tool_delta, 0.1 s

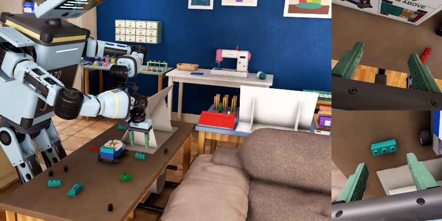R -98 580 1462, 6 98 17, -94 0 35, 61. L -219 498 1662, 0 100 0, -31 0 -95, 70. Base. Camera 655, 1 28 96, 100 -4 0

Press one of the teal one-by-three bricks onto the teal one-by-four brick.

R502497521501499500500 L500500500
